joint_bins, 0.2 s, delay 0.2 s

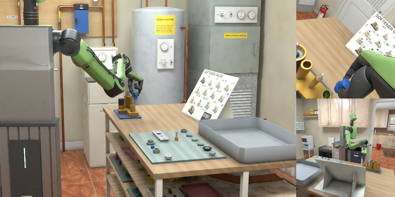R joints 28 34 89 -102 53, 533 -471 965, -7 0 -100, 39 -92 -3, 8, tips 15 30 124, 15 63 125, 7 44 67, -10 41 59. Torso joints 743. Base. Camera -1964 -469 1401, 98 -3 -18, -3 -100 0

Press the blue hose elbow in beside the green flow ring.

127 128 129 128 129 0 128 128 128 128 128 128 128 128 128 128 128 128 128 128 128 128
